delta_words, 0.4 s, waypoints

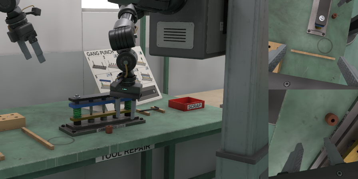R -29 367 1421, -3 99 11, -97 -5 22, 44. L -340 149 1352, 33 91 24, 59 0 -81, 110. Base. Camera 1293, 0 19 98, 100 -1 0

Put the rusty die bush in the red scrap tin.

R left 42 up 4 near 11 tipaway 8 ccw 47 tipright 1 L right 0 B500500500
